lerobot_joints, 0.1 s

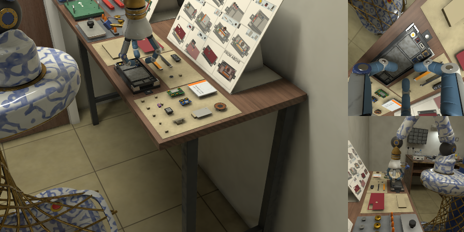R joints -21 28 -19 127 18 28 -31, 420 31 846, 0 -1 -100, 94 34 -1, 37, tips 0 -27 133, 23 13 132, -23 13 133. Torso joints 526. Base. Camera 37 -980 1436, 35 72 -60, 89 -45 -2
{"j1.pos": -21.3, "j2.pos": 28.0, "j3.pos": -18.6, "j4.pos": 126.6, "j5.pos": 17.9, "j6.pos": 28.0, "j7.pos": -31.2, "grip.pos": 26, "thumb_x.pos": 0.0, "thumb_y.pos": -27.2, "thumb_z.pos": 132.8, "index_x.pos": 22.7, "index_y.pos": 13.1, "index_z.pos": 132.2, "middle_x.pos": -23.0, "middle_y.pos": 13.0, "middle_z.pos": 132.6, "t1.pos": 525.6, "forward.pos": 0.0, "left.pos": 0.0, "turn_left.pos": 0.0}

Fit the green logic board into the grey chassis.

{"j1.pos": -14.1, "j2.pos": 29.3, "j3.pos": -19.5, "j4.pos": 124.1, "j5.pos": 18.6, "j6.pos": 29.5, "j7.pos": -34.4, "grip.pos": 28, "thumb_x.pos": 0.0, "thumb_y.pos": -28.6, "thumb_z.pos": 132.7, "index_x.pos": 24.0, "index_y.pos": 14.0, "index_z.pos": 132.2, "middle_x.pos": -24.6, "middle_y.pos": 13.8, "middle_z.pos": 132.6, "t1.pos": 525.7, "forward.pos": 0.0, "left.pos": -0.1, "turn_left.pos": 0.0}
